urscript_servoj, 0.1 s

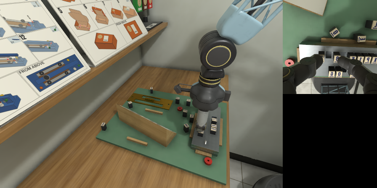R joints -21 43 -9 106 5 31 100, 685 141 93, 1 -6 -100, 0 -100 6, 27, tips 0 -25 176, 30 117 164, 0 25 178, -30 124 158. Torso joints 626. Camera 696 590 511, 37 -74 -56, -91 -40 -8
servoj([-0.3722, 0.7527, -0.1591, 1.8578, 0.0852, 0.5490, 1.7494])
rq_move(210)
set_thumb([0.000, -0.025, 0.176])
set_index([0.030, 0.117, 0.164])
set_middle([0.000, 0.025, 0.178])
set_ring([-0.030, 0.124, 0.158])
set_torso([0.626])

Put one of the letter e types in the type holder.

servoj([-0.3406, 0.7856, -0.1917, 1.8139, 0.0358, 0.5684, 1.6873])
rq_move(211)
set_thumb([0.000, -0.026, 0.176])
set_index([0.030, 0.121, 0.160])
set_middle([0.000, 0.024, 0.178])
set_ring([-0.030, 0.125, 0.157])
